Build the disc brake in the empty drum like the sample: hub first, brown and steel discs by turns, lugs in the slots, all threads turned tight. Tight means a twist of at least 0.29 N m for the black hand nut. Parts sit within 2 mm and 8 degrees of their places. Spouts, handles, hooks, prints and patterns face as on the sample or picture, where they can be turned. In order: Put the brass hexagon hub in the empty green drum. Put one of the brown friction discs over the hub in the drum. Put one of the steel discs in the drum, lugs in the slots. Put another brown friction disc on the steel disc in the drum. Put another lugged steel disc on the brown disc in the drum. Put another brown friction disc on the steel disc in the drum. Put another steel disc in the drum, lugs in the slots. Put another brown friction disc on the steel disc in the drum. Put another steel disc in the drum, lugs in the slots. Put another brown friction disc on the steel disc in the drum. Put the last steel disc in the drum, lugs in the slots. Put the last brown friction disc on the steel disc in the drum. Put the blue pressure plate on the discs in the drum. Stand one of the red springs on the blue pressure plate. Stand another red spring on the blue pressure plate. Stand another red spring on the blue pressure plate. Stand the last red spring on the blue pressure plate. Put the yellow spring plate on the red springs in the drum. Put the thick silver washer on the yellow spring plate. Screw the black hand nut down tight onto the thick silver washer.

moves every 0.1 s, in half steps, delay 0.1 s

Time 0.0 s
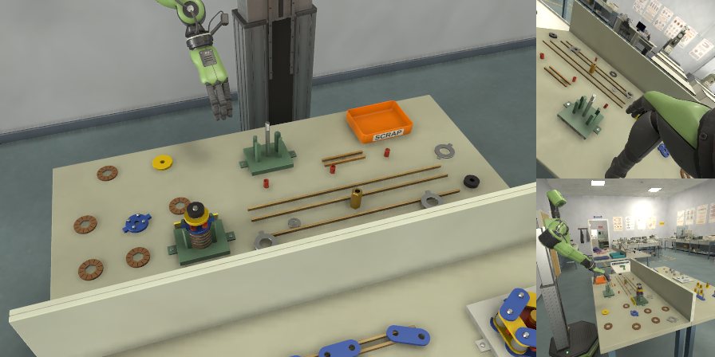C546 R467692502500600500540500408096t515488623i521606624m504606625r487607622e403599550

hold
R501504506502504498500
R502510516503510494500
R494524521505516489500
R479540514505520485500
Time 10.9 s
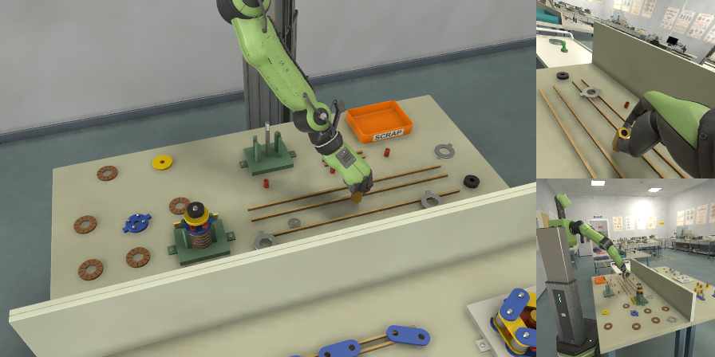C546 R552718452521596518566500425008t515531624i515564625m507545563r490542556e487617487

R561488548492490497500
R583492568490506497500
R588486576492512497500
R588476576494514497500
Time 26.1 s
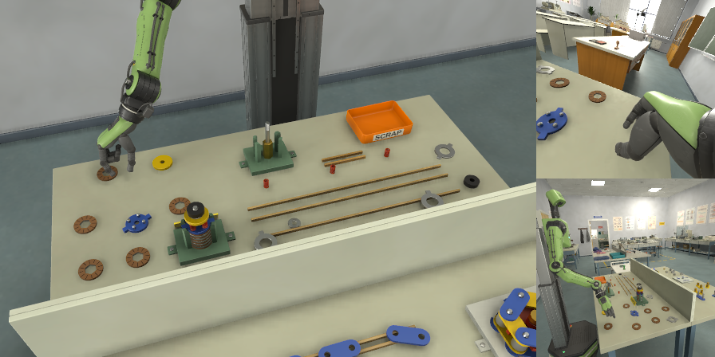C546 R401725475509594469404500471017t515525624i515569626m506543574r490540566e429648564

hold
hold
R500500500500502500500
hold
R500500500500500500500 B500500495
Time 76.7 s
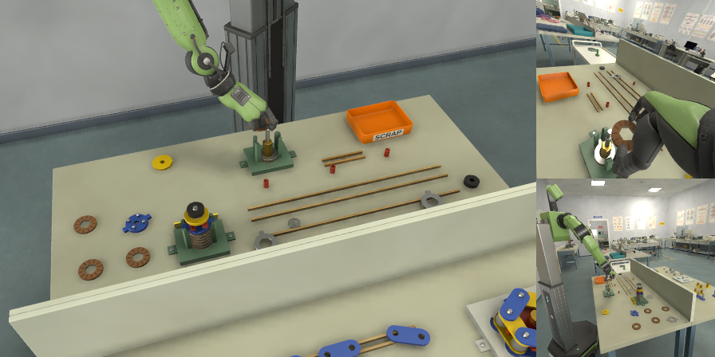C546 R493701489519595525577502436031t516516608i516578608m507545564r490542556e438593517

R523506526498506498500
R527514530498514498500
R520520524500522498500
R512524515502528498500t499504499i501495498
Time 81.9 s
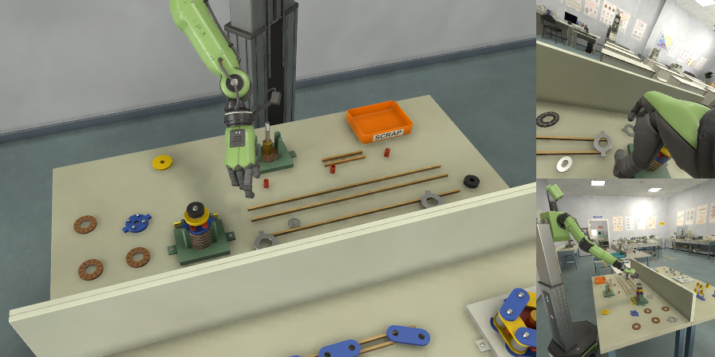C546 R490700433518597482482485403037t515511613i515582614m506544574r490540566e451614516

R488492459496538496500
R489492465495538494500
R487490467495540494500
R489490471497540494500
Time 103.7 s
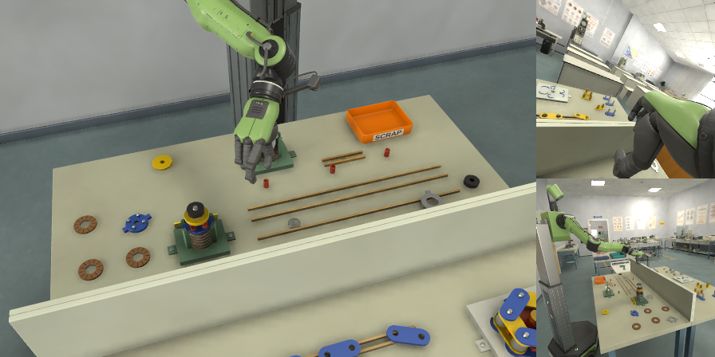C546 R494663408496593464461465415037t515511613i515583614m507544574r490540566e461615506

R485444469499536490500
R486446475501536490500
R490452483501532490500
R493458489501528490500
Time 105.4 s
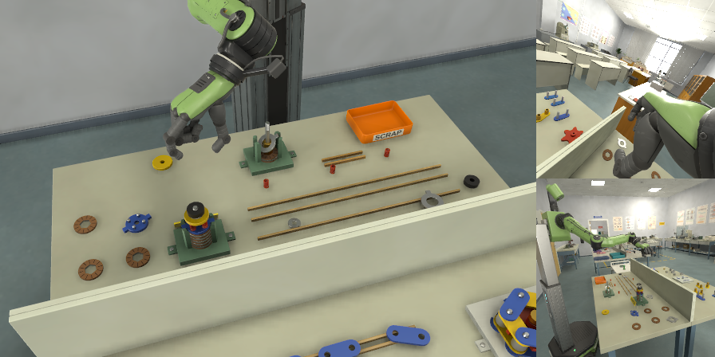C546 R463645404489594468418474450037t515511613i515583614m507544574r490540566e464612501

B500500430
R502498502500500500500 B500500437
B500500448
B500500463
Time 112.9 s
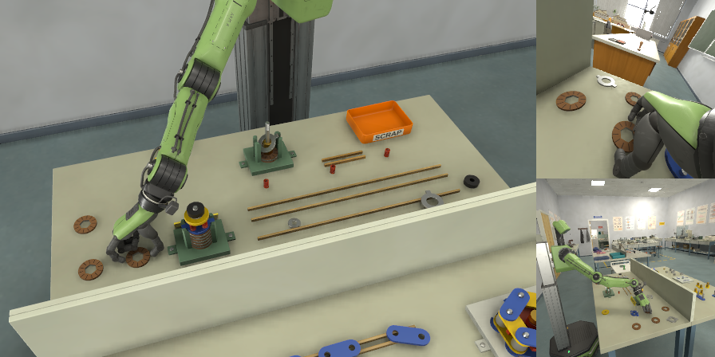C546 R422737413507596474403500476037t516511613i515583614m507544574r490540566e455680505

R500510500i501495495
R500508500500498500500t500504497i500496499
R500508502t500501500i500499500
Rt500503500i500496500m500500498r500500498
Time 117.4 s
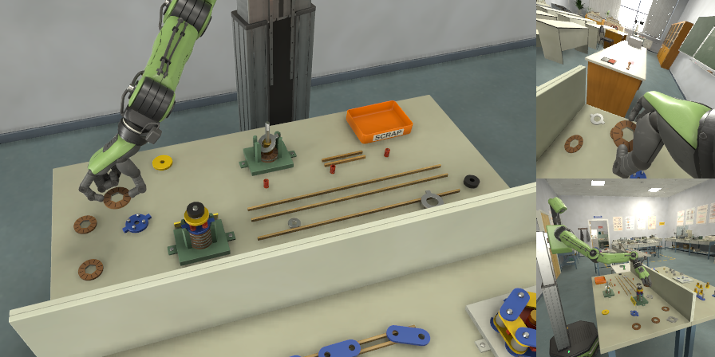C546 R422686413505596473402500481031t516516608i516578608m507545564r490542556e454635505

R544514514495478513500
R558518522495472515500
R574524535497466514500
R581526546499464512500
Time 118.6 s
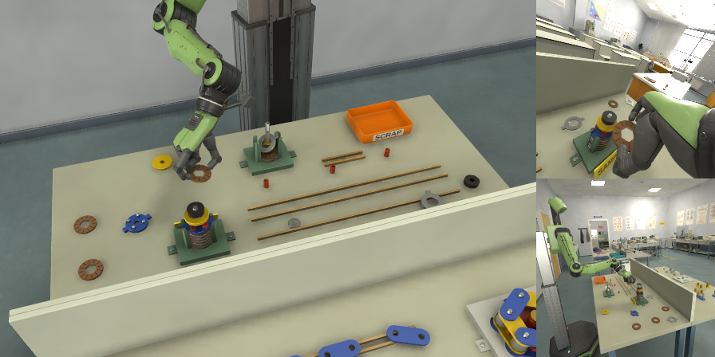C546 R462698443506596473431484429031t516516608i516578608m507545564r490542556e439656539

R566508594506474495500
R562504596505476493500
R558500597505478493500
R556496599507478493500
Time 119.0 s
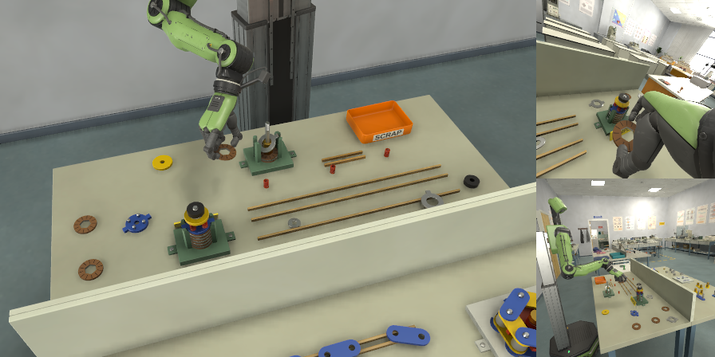C546 R475699462513597478445488418031t516516608i516578608m507545564r490542556e434657551

R554492599507478491500
R550490600507480491500
R543494594507480491500
R538502585507480491500
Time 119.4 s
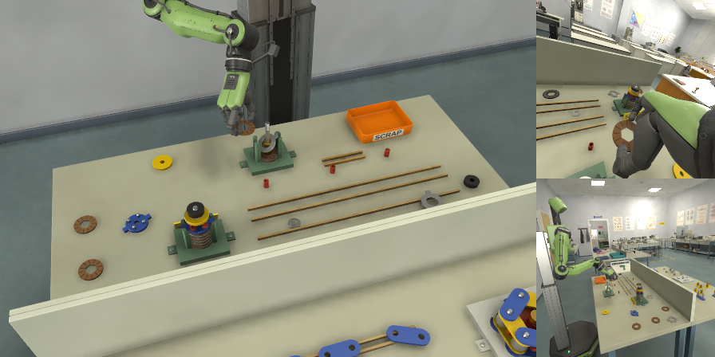C546 R485697483520597484457494410031t516516608i516578608m507545564r490542556e429655562

R526518560505482493500
R513528533504488496500
R505522512
R502510504502498500500
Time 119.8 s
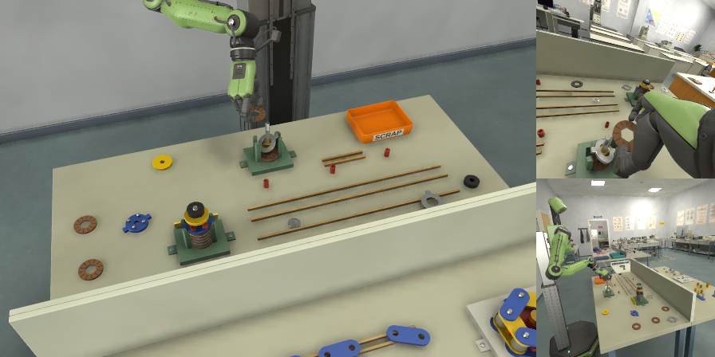C546 R491699495526596490468499405031t516516608i516578608m507545564r490542556e428655571

hold
hold
hold
hold
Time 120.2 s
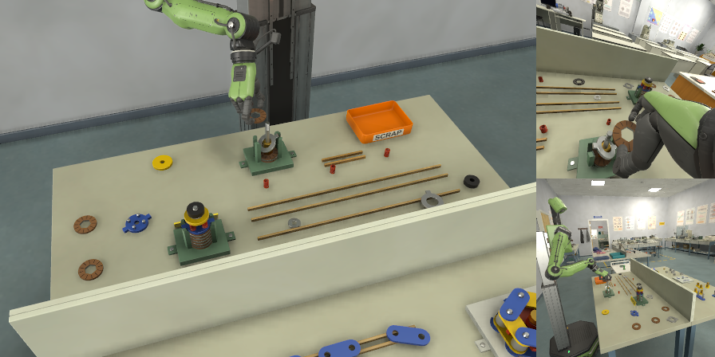C546 R491701496526596491469500405031t516516608i516578608m507545564r490542556e428655572

hold
R497488492500506500500
R490478483498512500500t498504499
R478490464498520500500
R464514445500528500500
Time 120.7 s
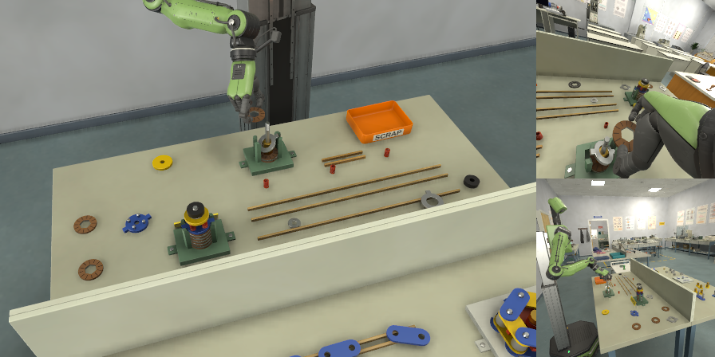C546 R490698494526596489464499407031t515516608i516578608m507545564r490542556e428655570

R455534432500532500500
R449544429500532500500
R445546431500532500500
R441544433500532498500
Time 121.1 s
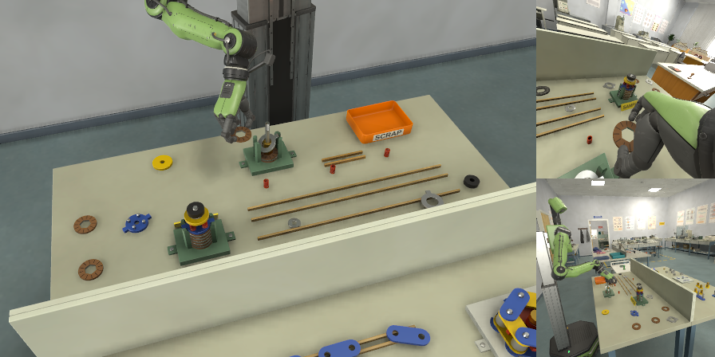C546 R480705480523596484444500417031t514516608i516578608m507545564r490542556e430657563

R442540439500530498500
R447534447500528498500
R460524462500522498500
R471514475500514500500t501504499
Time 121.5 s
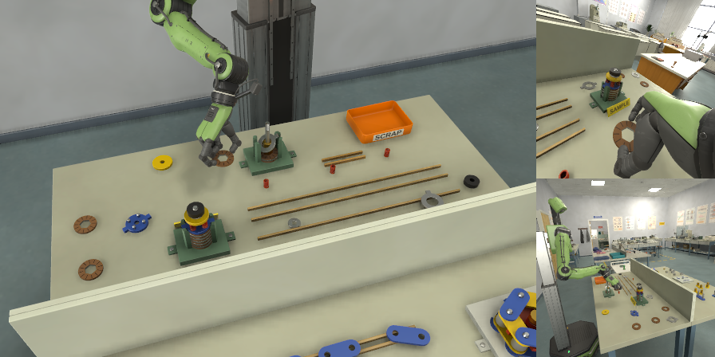C546 R469714468521596479428500430031t514516608i516578608m507545564r490542556e434659557

R483504488500506500500
hold
R498498500500500500500
hold
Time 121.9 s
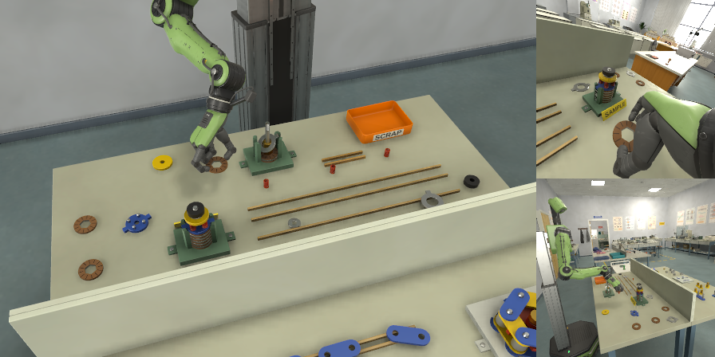C546 R466715466520596478425500434031t515516608i516578608m507545564r490542556e435659555

hold
R502508500e500508500
R500524500e500524500
R500542500e502540502
R500554500e502548502
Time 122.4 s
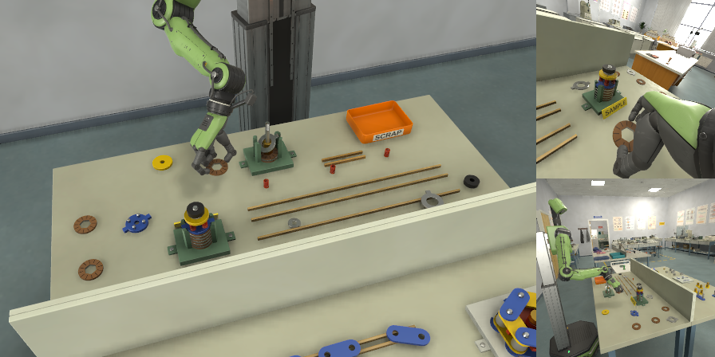C546 R466718466520596478425500433031t515516608i516578608m507545564r490542556e435661555

R502556500e504550502
R502552502e502550502
R502544502e500546500
R500534502e494542499
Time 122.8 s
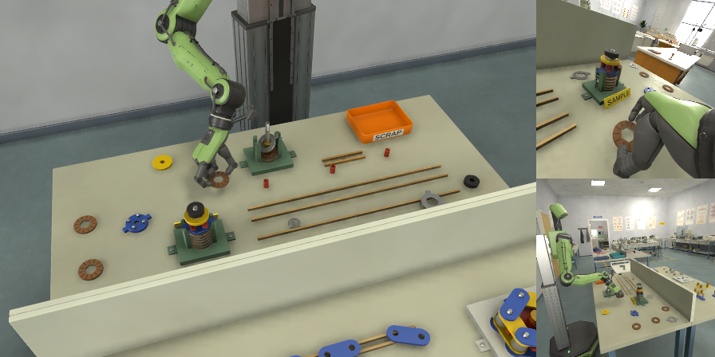C546 R467730466520596479425501433031t515516608i516578608m507545564r490542556e436671555

hold
hold
hold
hold
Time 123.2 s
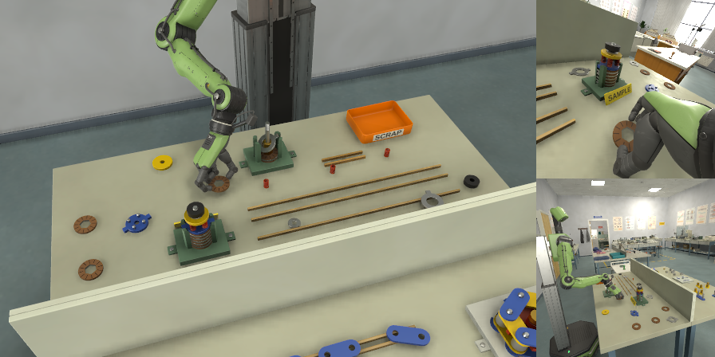C546 R467733466520596478425500433031t515516608i516578608m507545564r490542556e435677555

hold
R502492500500502500500
R502482500498502500500
R500484500
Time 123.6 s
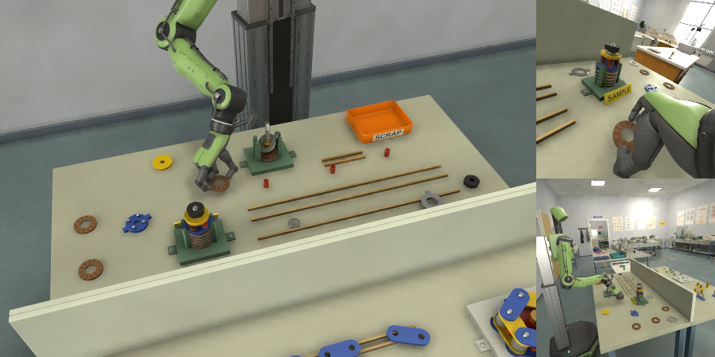C546 R467732466520596478425500434031t515516608i516578608m507545564r490542556e435676555

hold
hold
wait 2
R502498500
hold
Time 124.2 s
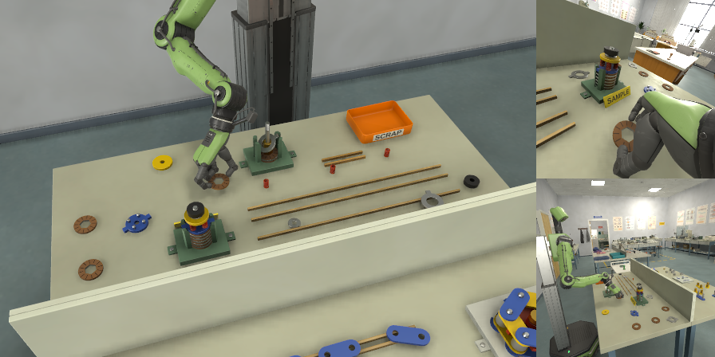C546 R467730466519595477425499434031t515516608i516578608m507545564r490542556e434676555

hold
hold
R500514500500494500500
R500528500500490500500
R498532500500488498500
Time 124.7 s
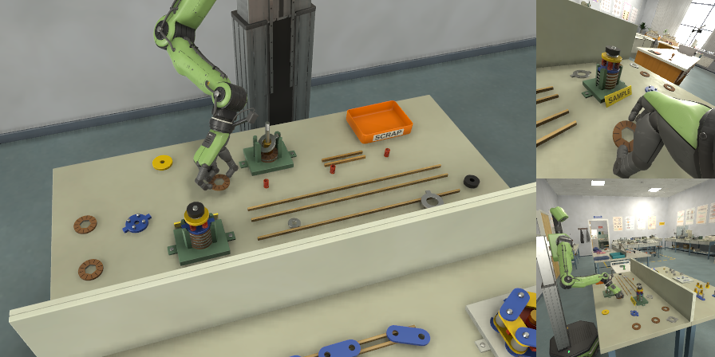C546 R467732466520595478426500432031t515516608i516578608m507545564r490542556e434676555

R498526500500490498500
R500520500500492498500
R502514500500494500500
R500508500
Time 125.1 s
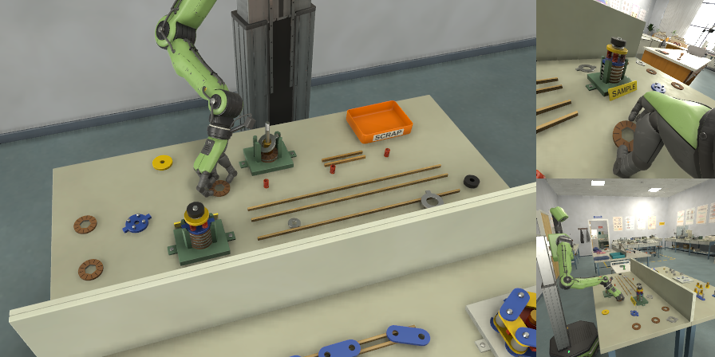C546 R467737466522595479431500428031t515516608i516578608m507545564r490542556e435677557

hold
hold
R500488500498502500500
R502474500498504500500
R502468498498506500500
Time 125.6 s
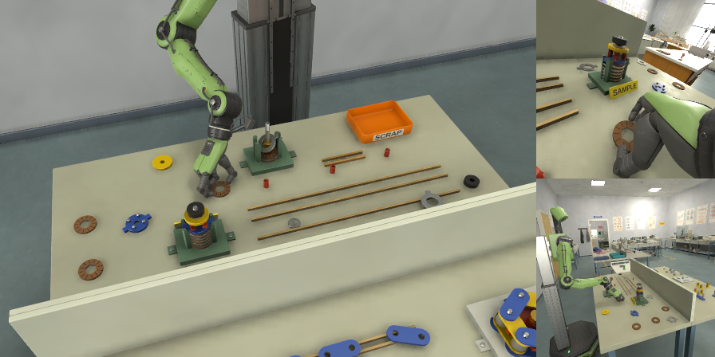C546 R467737466522595479431500427031t515516608i516578608m507545564r490542556e435676557

R502474500498506502500
R502484500
hold
R500500500500500500500
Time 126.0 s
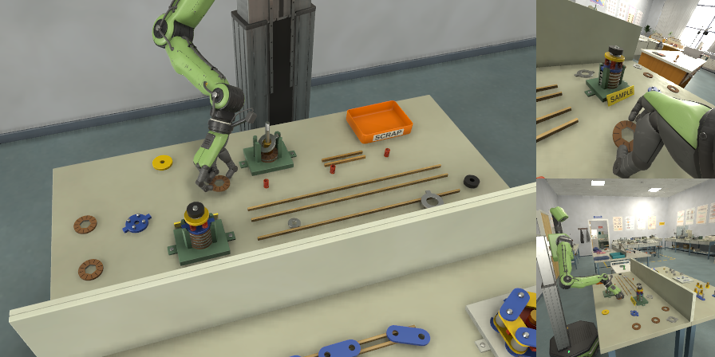C546 R467732466521595477429499430031t515516608i516578608m507545564r490542556e433675556

hold
R500500500
R500494500
R500484500e500484500
R500470500e500470500
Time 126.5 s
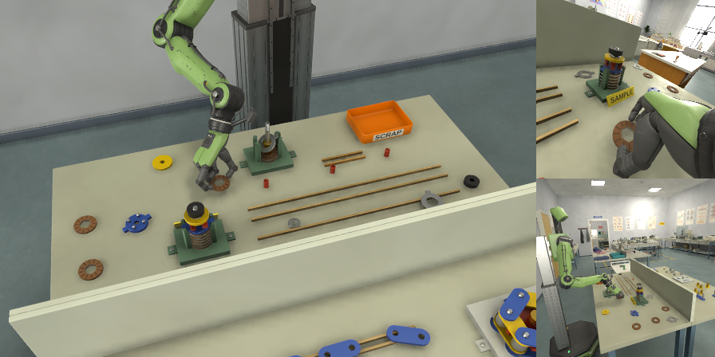C546 R467731466521595477429498430031t515516608i516578608m507545564r490542556e433675556

R500456500e500458500
R500448500e498452498
R500442500e496448498
R500446500e496450498
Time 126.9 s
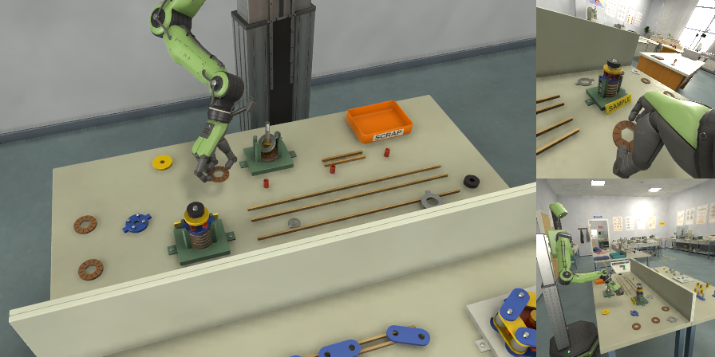C546 R467722466521595477429498430031t515516608i516578608m507545564r490542556e433667556

R500448500e498452500
R500452500e500452500
R500450500e498452500
R500452500e500454500
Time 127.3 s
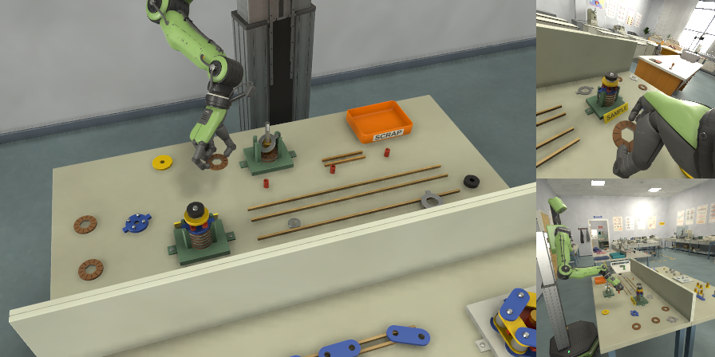C546 R467711466520595477429498430031t515516608i516578608m507545564r490542556e433657555

R500450500e498452500
R500450500e498452500
R500450500e498452500
R500452500e500454500
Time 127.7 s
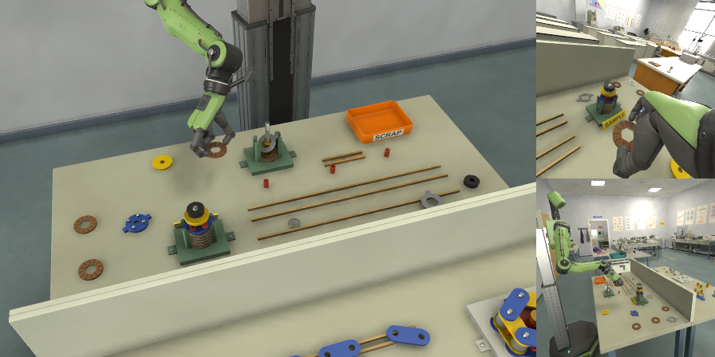C546 R467701466520595476429498430031t515516608i516578608m507545564r490542556e433647556

R500452500e500454500
R500452500e500454500
R500458500e502454502
R500468500e504462502
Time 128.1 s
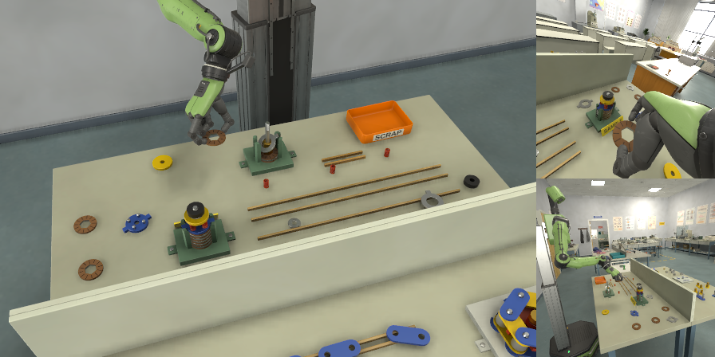C546 R467691466520595477429498430031t515516608i516578608m507545564r490542556e433637556

R500480500e502476502
hold
hold
hold
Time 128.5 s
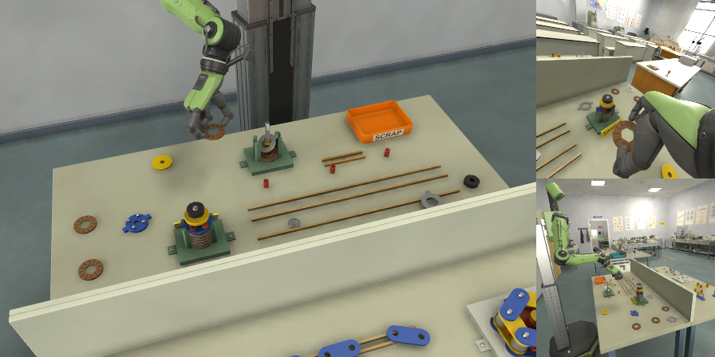C546 R467688466521595477429499430031t515516608i516578608m507545564r490542556e433631556

hold
R513502513502494502500t500504499i500496499
R527508526504486502500t500502500i500498500
R540514540506478501500t500499500i500501500
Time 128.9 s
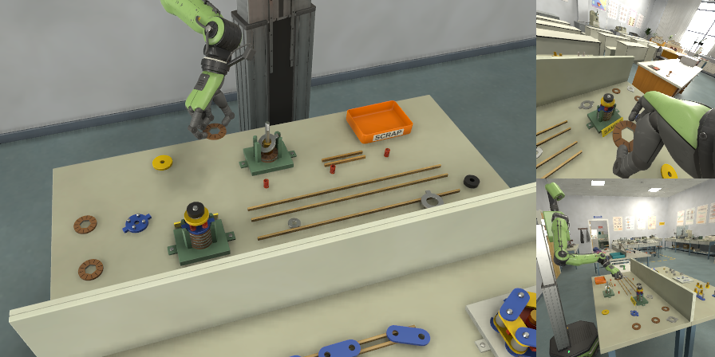C546 R468689467521595479431499428031t515516608i516578608m507545564r490542556e433632556

R549516551508470503500t499498503i499502503
R558516561508466503500t499497505i499504505
R561516564506464501500t500494510i500509514m500499504r500499503
R561512566506464501500t500489513i500510514m500500506r500499505
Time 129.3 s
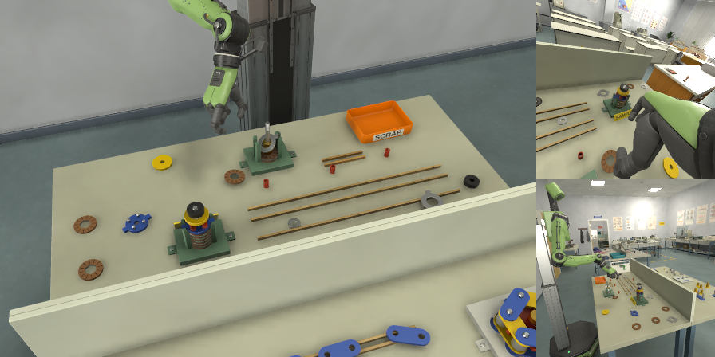C546 R479692478523597488448502415035t514513612i515582612m507545564r490542556e435634563

R559508567504464504500t499490511i500507510m500500506r500499505
R559504567502464502500t503494506i500503504m500500506r500499506
R557502567502462502500t501499501i500501501m500499505
R557498567500462502500t501499500r500499503
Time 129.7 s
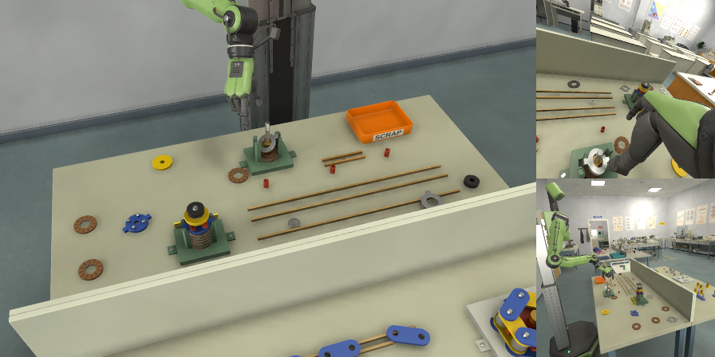C546 R490693491523597497471504404051t516502625i515592625m507544572r490541564e439637573

R555496565498464502500r500500502
R548502560496466502500t499499500
R539510550496470500500
R526520536496480500500
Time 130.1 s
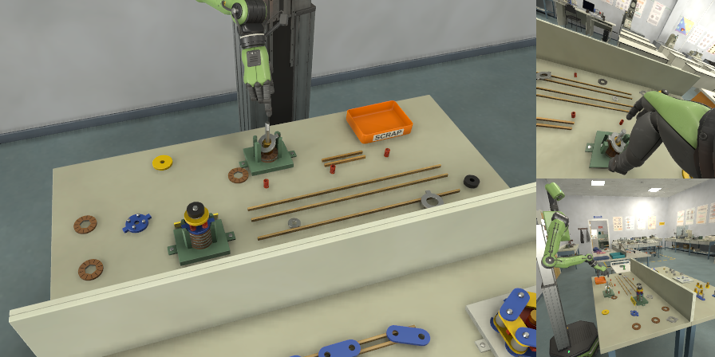C546 R500693504521598500496501400051t515501624i515592625m507543574r490540566e443639584

R514526521498490500500
R507520507500496500500
hold
hold
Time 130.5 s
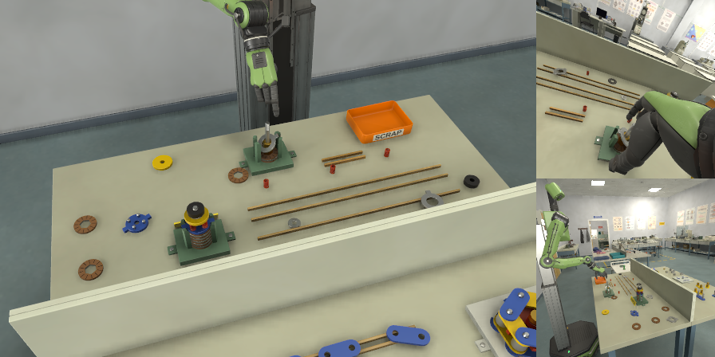C546 R503697507521598501503500400051t515501624i515592625m507543574r490540566e447640590

R500500502
hold
hold
hold
R500520498
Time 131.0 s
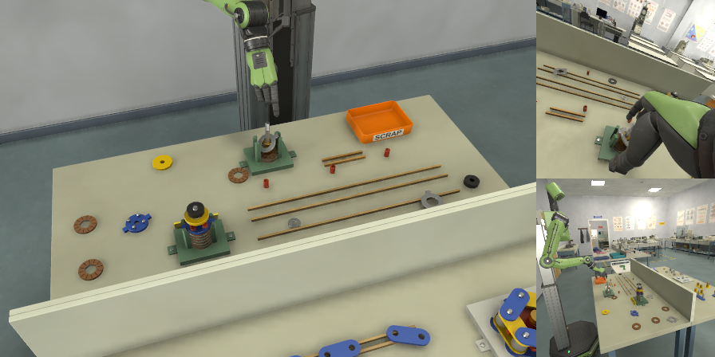C546 R503697507521598501503500400051t515501624i515592625m507543574r490540566e447640590

R500540498500498500500
R500552498
R500552500500498500500
R498548500
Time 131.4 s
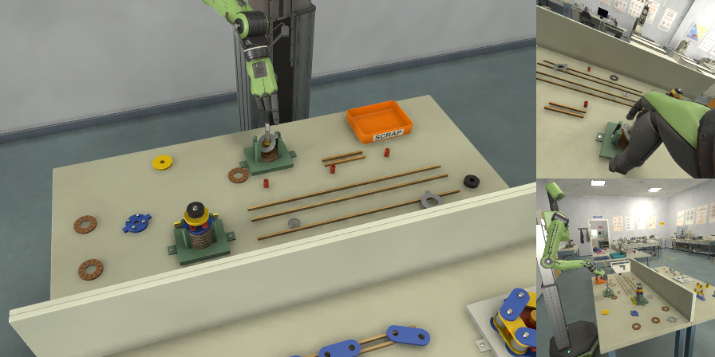C546 R503705507521598501504500400051t515501624i515592625m507543574r490540566e450642591

R498538500500498500500
R500526500
R500516500
R500512500
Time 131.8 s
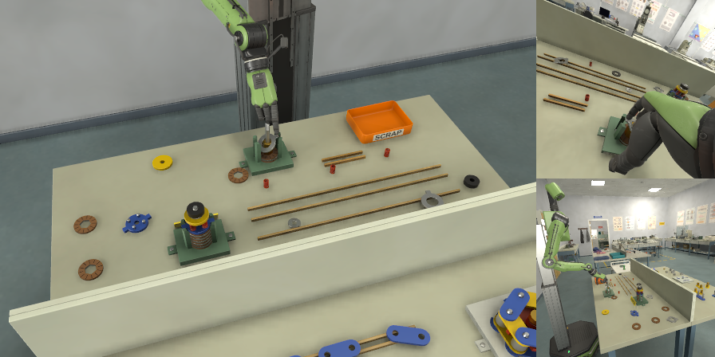C546 R503712507521598501505500400051t515501624i515592625m507543574r490540566e452643591

R498512500
R500512500
R500510500
R500512500
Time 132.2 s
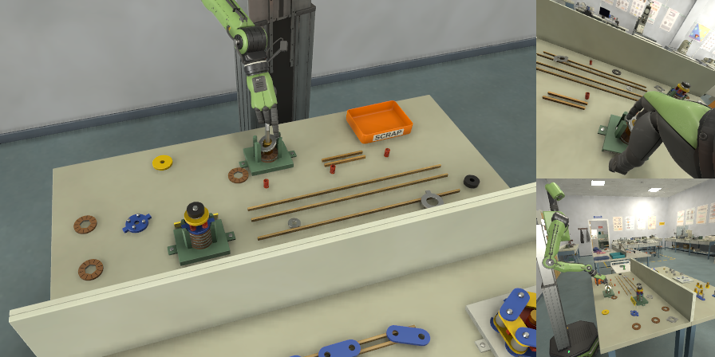C546 R502715507521598501505500400052t515501624i515592625m507543574r490540566e453643590

R500510500
R500508500
R500500500
R500484500
